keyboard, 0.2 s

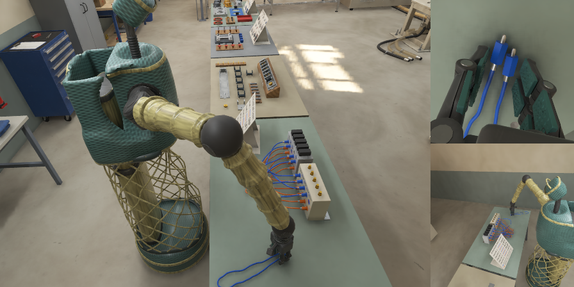R 224 1120 572, 6 100 3, 45 -1 -90, 42. Base. Camera 1141, -3 65 76, 100 5 0

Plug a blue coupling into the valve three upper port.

> a6 s3
